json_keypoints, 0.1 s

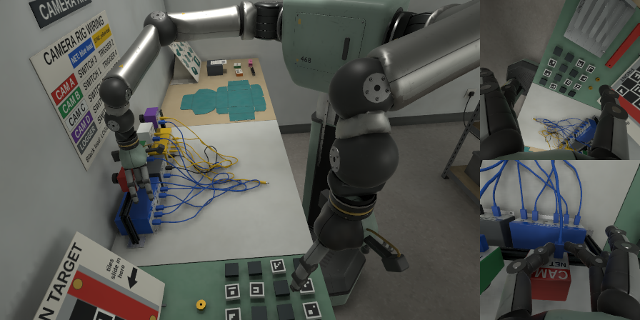R 606 -357 176, -1 2 -100, 61 79 1, 12, tips 0 -16 144, 23 77 145, 0 13 146, -23 78 145. L 622 279 337, 1 0 -100, 90 -43 1, 126, tips 0 76 145, 23 -101 131, 0 -74 146, -23 -103 129. Base. Camera 923 345 791, -59 -52 -62, -63 78 -5
{"right": {"points": [607.6, -358.7, 296.4, 596.2, -369.4, 176.3, 615.6, -343.9, 176.5], "thumb": [0.0, -16.5, 144.2], "index": [23.0, 77.4, 145.4], "middle": [0.0, 13.3, 146.2], "ring": [-23.0, 77.7, 144.8]}, "left": {"points": [621.0, 278.8, 456.6, 688.1, 247.5, 337.2, 555.9, 309.7, 336.0], "thumb": [0.0, 75.6, 144.6], "index": [23.0, -101.0, 130.6], "middle": [0.0, -74.2, 146.4], "ring": [-23.0, -102.5, 129.2]}, "base": [0.0, 0.0, 0.000]}

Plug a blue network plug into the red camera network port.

{"right": {"points": [607.5, -358.6, 297.2, 596.6, -369.1, 177.2, 615.6, -344.1, 177.4], "thumb": [0.0, -16.3, 143.9], "index": [23.0, 77.3, 145.5], "middle": [0.0, 12.3, 146.2], "ring": [-23.0, 78.0, 144.7]}, "left": {"points": [621.3, 279.0, 456.5, 688.3, 247.6, 337.1, 556.2, 309.8, 335.9], "thumb": [0.0, 75.9, 144.6], "index": [23.0, -103.3, 129.2], "middle": [0.0, -74.1, 146.1], "ring": [-23.0, -102.9, 129.5]}, "base": [-0.1, 0.2, 0.001]}
